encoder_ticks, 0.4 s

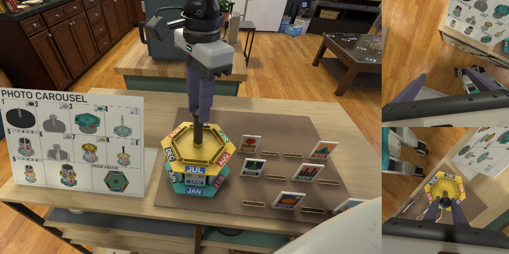R joints 123 43 -110 102 -66 89 142, 442 -202 1070, 0 0 -100, 100 5 0, 35. L joints -15 132 29 95 131 -94 23, 402 363 1175, 0 0 -100, 0 -100 0, 128. Torso joints 376. Base. Head -26 44. Camera 144 -36 1349, 65 -32 -69, -44 -90 0
3451,2533,796,3210,1300,3057,3661,35,1878,3548,2378,3134,3537,984,2311,128,376,0,0,2048,1752,2548

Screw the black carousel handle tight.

3483,2525,752,3208,1321,3033,3916,26,1877,3548,2377,3134,3536,985,2311,128,376,0,0,2048,1752,2548
